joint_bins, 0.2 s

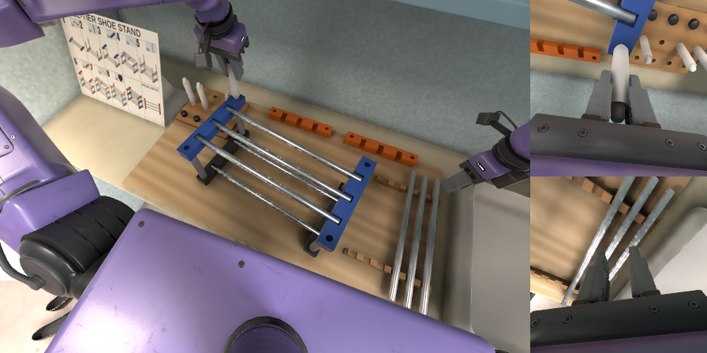R joints 151 57 21 111 90 83 -29, 460 -342 174, -1 0 -100, 59 -81 -1, 27. L joints 144 52 47 108 -44 -88 65, 519 254 283, 25 -1 -97, 9 100 2, 21. Torso joints 739. Base. Head 20 64. Camera 109 21 634, 41 15 -90, 34 -94 0

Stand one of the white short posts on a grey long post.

127 127 129 127 129 128 128 73 125 127 127 126 128 130 126 0 128 128 128 128 128 128
